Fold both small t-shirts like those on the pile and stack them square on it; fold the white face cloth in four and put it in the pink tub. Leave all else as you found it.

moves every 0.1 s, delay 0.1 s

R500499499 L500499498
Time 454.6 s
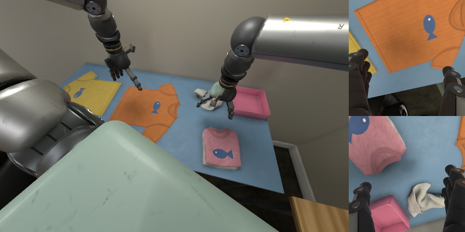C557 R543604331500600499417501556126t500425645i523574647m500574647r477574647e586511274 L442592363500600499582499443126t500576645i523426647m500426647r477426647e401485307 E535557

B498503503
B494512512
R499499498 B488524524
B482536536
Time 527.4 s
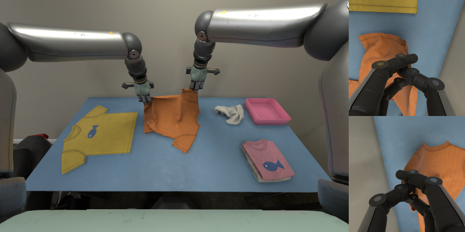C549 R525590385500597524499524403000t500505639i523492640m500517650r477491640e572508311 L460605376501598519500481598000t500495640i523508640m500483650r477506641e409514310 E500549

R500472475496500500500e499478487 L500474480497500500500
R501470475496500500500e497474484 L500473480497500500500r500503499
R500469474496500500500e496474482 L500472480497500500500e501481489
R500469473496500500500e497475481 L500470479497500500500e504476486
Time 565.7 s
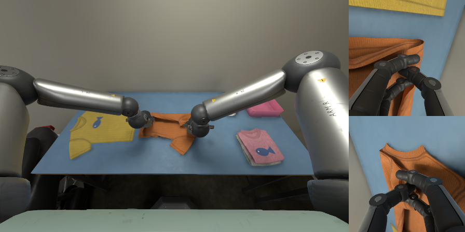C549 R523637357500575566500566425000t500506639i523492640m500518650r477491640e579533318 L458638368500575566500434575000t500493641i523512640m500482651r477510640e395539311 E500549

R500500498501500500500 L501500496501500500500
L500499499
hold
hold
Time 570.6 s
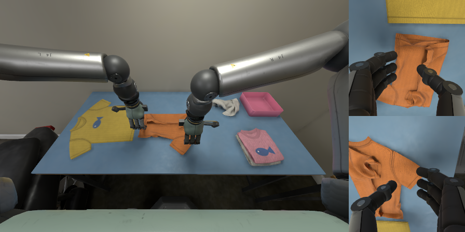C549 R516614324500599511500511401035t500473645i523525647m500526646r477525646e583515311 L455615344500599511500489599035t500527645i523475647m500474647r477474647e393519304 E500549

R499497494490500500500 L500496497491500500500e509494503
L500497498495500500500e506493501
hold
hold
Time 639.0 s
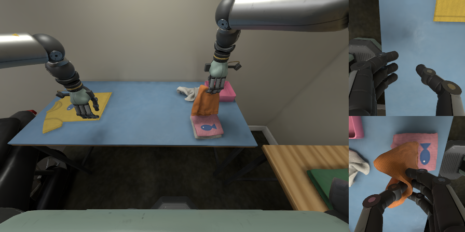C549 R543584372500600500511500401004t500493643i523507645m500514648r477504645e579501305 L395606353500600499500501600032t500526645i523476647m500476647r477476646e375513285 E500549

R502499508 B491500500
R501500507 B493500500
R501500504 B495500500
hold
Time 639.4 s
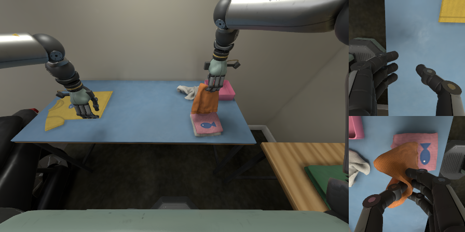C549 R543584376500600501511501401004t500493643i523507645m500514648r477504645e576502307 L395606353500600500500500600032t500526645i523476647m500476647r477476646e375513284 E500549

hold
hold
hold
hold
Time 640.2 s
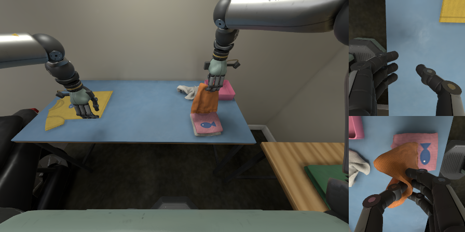C549 R543584376500600501511501401004t500493643i523507645m500514648r477504645e575502307 L395606353500600499500501600032t500526645i523476647m500476647r477476646e375513284 E500549

hold
hold
hold
hold
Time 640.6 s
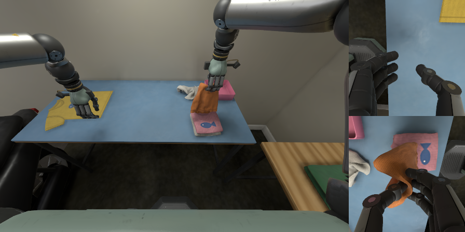C549 R543584376500600501511501401004t500493643i523507645m500514648r477504645e575502307 L395606353500600499500501600032t500526645i523476647m500476647r477476646e375513284 E500549

hold
hold
hold
hold
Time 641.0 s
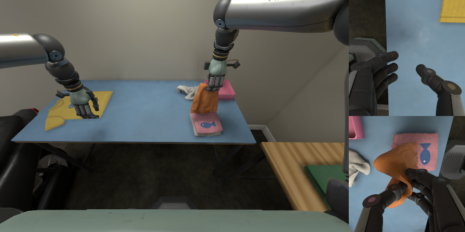C549 R543584376500600501511501401004t500493643i523507645m500514648r477504645e575502307 L395606353500600499500501600032t500526645i523476647m500476647r477476646e375513284 E500549

hold
hold
hold
hold
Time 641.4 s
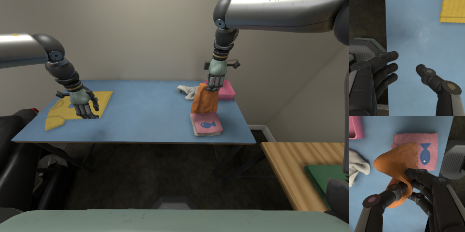C549 R543584376500600501511501401004t500493643i523507645m500514648r477504645e575502307 L395606353500600499500501600032t500526645i523476647m500476647r477476646e375513284 E500549

hold
hold
hold
hold
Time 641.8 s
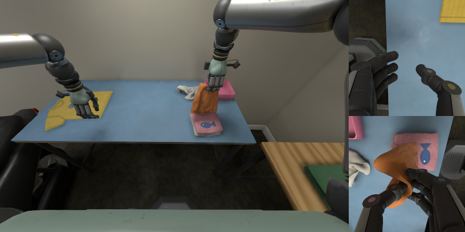C549 R543584376500600501511501401004t500493643i523507645m500514648r477504645e575502307 L395606353500600499500501600032t500526645i523476647m500476647r477476646e375513284 E500549

hold
hold
hold
hold
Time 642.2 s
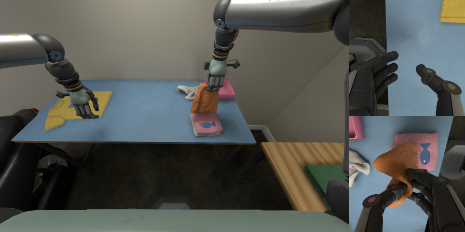C549 R543584376500600501511501401004t500493643i523507645m500514648r477504645e575502307 L395606353500600499500501600032t500526645i523476647m500476647r477476646e375513284 E500549

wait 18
R501500500505500501500
R501500502510500501500
R502499503511500501500
R502500504511500501500
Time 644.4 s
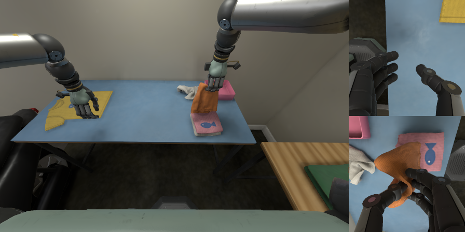C549 R543584377499599510511510401004t500492643i523507645m500514648r477504645e581502305 L395606353500600499500501600032t500526645i523476647m500476647r477476646e375513284 E500549

R501501505512501502500
R501501507512501502500
R501501508511500501500
R501501508511500501500t500511495
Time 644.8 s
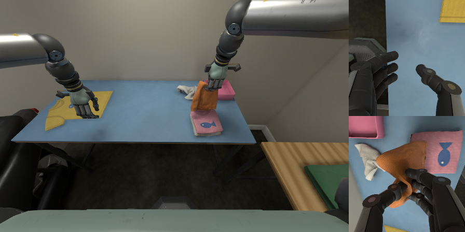C549 R543585381497596527510527404004t500492643i523507645m500514648r477504645e589502302 L395606353500600499500501600032t500526645i523476647m500476647r477476646e375513284 E500549

R500501508512500502500
R501501509512500502500
R501502509511500501500
R501502509511500501500i500495498
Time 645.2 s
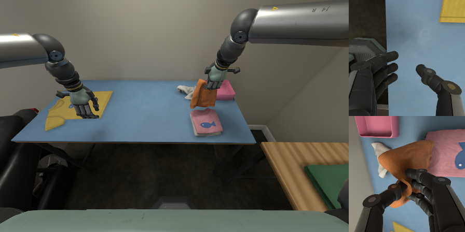C549 R543586385496590543509543410004t500492643i523507645m500514648r477504645e595505300 L395606353500600499500501600032t500526645i523476647m500476647r477476646e375513284 E500549

R501501509512500501500
R501501508511500501500
R501502507511501501500
R501502507512501501500e507506499
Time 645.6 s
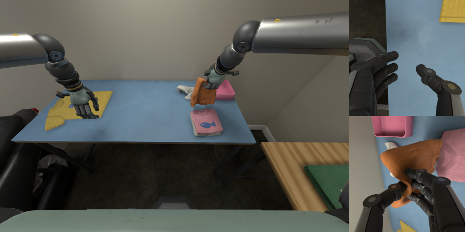C549 R543587390494582558508558419004t500492643i523506645m500514648r477503644e600507299 L395606353500600499500501600032t500526645i523476647m500476647r477476646e375513284 E500549

R501501506512500502500e507506499
R501501505511500502500e508508499
R501501504511500501500e510515501
R501501503511500501500e513519501
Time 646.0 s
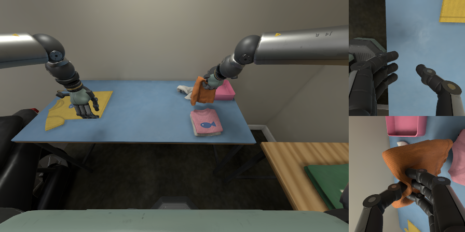C549 R543587394493570571506571430004t500492643i523506645m500514648r477503644e603510298 L395606353500600499500501600032t500526645i523476647m500476647r477476646e375513284 E500549

R501500501507500501500
Rm500488496
hold
hold
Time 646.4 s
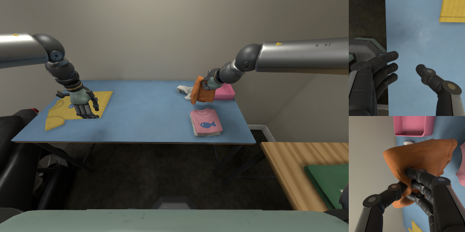C549 R543588394492564576506577436004t500492643i523506645m500514648r477503644e607514298 L395606353500600499500501600032t500526645i523476647m500476647r477476646e375513284 E500549

hold
hold
hold
hold
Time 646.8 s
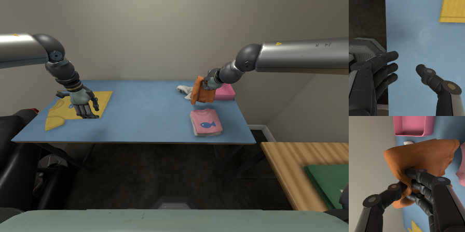C549 R543588394492564576506577436004t500492643i523506645m500514648r477503644e607514298 L395606353500600499500501600032t500526645i523476647m500476647r477476646e375513284 E500549

hold
hold
hold
hold
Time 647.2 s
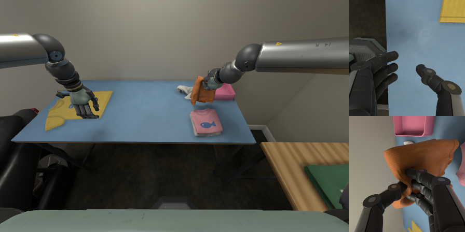C549 R543588394492564576506577436004t500492643i523506645m500514648r477503644e607514298 L395606353500600499500501600032t500526645i523476647m500476647r477476646e375513284 E500549

hold
hold
hold
hold
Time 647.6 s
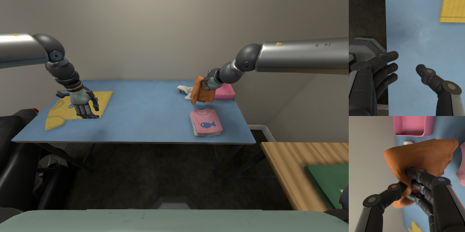C549 R543588394492564576506577436004t500492643i523506645m500514648r477503644e607514298 L395606353500600499500501600032t500526645i523476647m500476647r477476646e375513284 E500549

hold
hold
hold
hold
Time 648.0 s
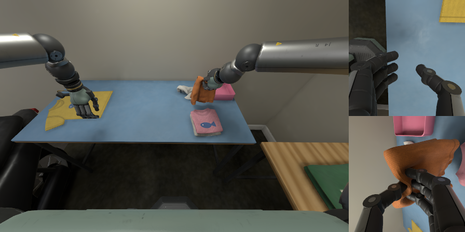C549 R543588394492564576506577436004t500492643i523506645m500514648r477503644e607514298 L395606353500600499500501600032t500526645i523476647m500476647r477476646e375513284 E500549

hold
hold
hold
hold
R501503501
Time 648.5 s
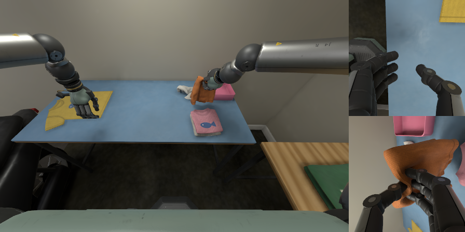C549 R543588394492564576506577436004t500492643i523506645m500514648r477503644e607514298 L395606353500600499500501600032t500526645i523476647m500476647r477476646e375513284 E500549

R500507504
R500511508
R500514510
R500517510
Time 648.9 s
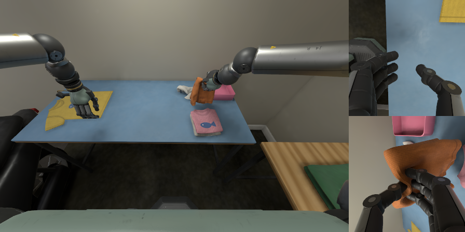C549 R543592397492564576506576436004t500492643i523506645m500514648r477503644e606516300 L395606353500600499500501600032t500526645i523476647m500476647r477476646e375513284 E500549

R500517510
R500516509501500499500
R499516508
R500513506
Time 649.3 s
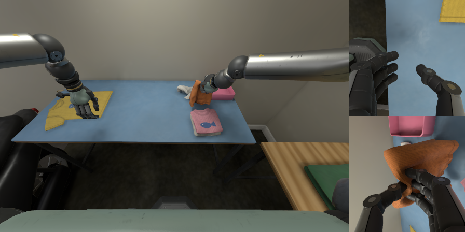C549 R543599402493564576507577436004t500492643i523506645m500514648r477503644e603521303 L395606353500600499500501600032t500526645i523476647m500476647r477476646e375513284 E500549

R501510503
R500507499
R500505495e503509501
R501503491e507511499
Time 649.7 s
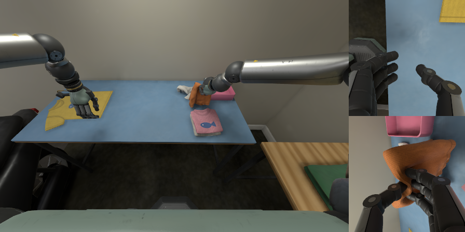C549 R542604403493564577507577436004t500492643i523506645m500514648r477503644e602524305 L395606353500600499500501600032t500526645i523476647m500476647r477476646e375513284 E500549

R502503488e508508497
R502502485e507506497
R502502483e506501496
R503502482e507500495
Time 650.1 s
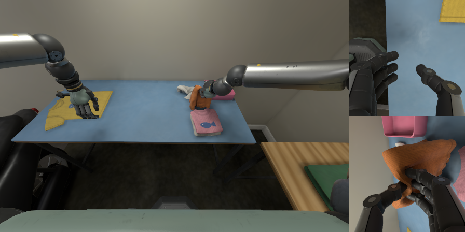C549 R543605398493564577507577436004t500492643i523506645m500514648r477503644e606527304 L395606353500600499500501600032t500526645i523476647m500476647r477476646e375513284 E500549

R502502482
R502503483
R502504484
R502504485
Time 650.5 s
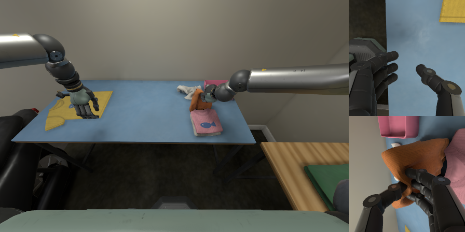C549 R544607391493564577507577437004t500492643i523506645m500514648r477503644e609527301 L395606353500600499500501600032t500526645i523476647m500476647r477476646e375513284 E500549

R502505485
R502506485
R501506485
R501506486501500500500
